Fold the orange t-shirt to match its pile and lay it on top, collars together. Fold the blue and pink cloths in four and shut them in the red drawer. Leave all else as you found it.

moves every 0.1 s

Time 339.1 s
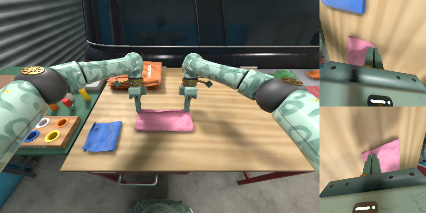C549 R534608338499591459499459409002e579550303 L474608337500591459501541591003e426543306 E500549

R500507506 L499508507498500500500
R501505504499500500500 L499505505
R501502502 L500502503
hold
R500499500
hold
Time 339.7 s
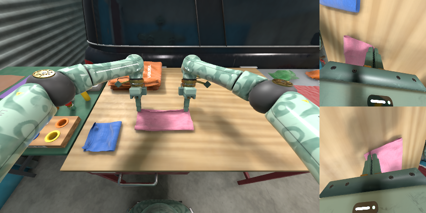C549 R534610340499591458499458409002e575551303 L474610339500591458501542591003e430546306 E500549

hold
R500498500500500500512 L499497500500500500511
R500497502500500500516 L499496501500500500515
R500496503 L500496503
R500496504 L501497504
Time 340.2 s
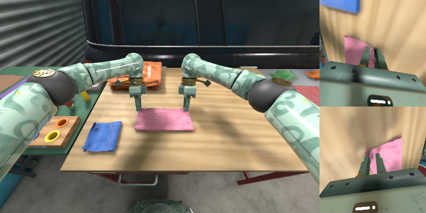C549 R534609341499591458499458409018e574551303 L473609340500591458501542591018e431545306 E500549

R500496507 L500496507
R500496510 L500496510
R500494512501500500500 L500495512501500500500e514504500
R500492513503500499504 L500493513503500500504e511502500
R500486511508500499500 L500487511508500501500
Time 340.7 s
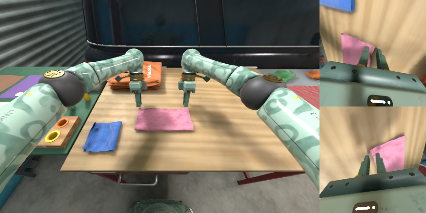C549 R534607346499591459499459409018e568549305 L473607346500591459501541591022e436546306 E500549

R500480508513500500514 L501480509512500501510
R501470500516500500500 L502470501516500500500
R502466493517500500500 L503464494517500499500
R501475492511500500500 L501474493512500500500
R500490495504500501500
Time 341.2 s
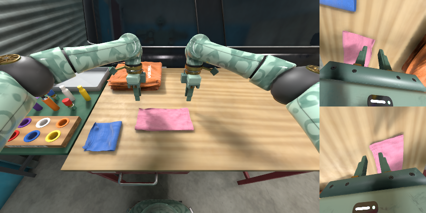C549 R534594347500599483499483401032e583542303 L474594347500599483501517599032e423536306 E500549

L500500500500500500500
hold
R500498499 B500499500
R500498499 B503493500
B507483500
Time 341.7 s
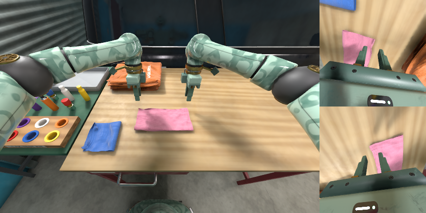C549 R534593346500599483499483401032e584542302 L474594347500599483501517599032e422536305 E500549

B510475500
B510473500
B508479500
hold
hold
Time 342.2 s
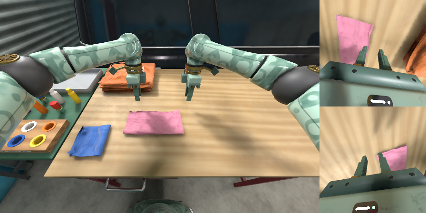C549 R534594346499598483499483402032e583541302 L474594346499598483501517598032e422536305 E500549

hold
hold
hold
hold
hold
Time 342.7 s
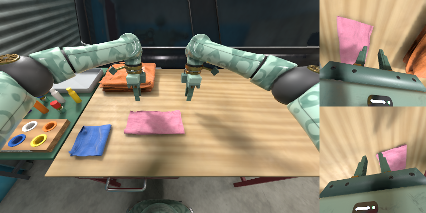C549 R534594346499599483499483401032e584541302 L474594346500598483501517598032e422536305 E500549

R500498493501506499500 L505498498500506499500
R500498488502512499500 L511497497501511499500
R500497485503515499500 L515497496501514498500
R499497486503515499503 L514497497501514498503
R499497486502515498500 L514497497501514498500
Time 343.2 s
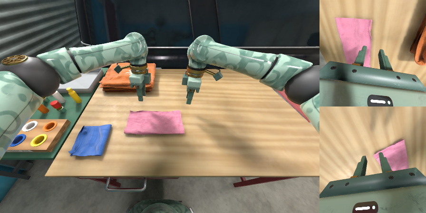C549 R534593341498599487480487403035e589540300 L479593345499599484519516597035e425537306 E500549

R499497486502515498500 L514497497501514498500
R500496485502515499500 L514497496501514498500
R499497485502515499500 L513497496501514498500
R499497486502515499500 L513498497501514498500
R499498486502515498500 L514498497501514498500
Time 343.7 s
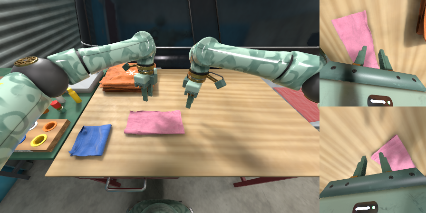C549 R533592333498600492451492413035e595536297 L487592344499599486546513588035e430538306 E500549

R499499486502515499500 L515499497501514499500
R498499487502514500500 L515499496501515499500
R498500487502514501500 L514500496500515499500
R497500488502514501500 L514500497500515499500
R497500488502514501500 L515500497500515499500
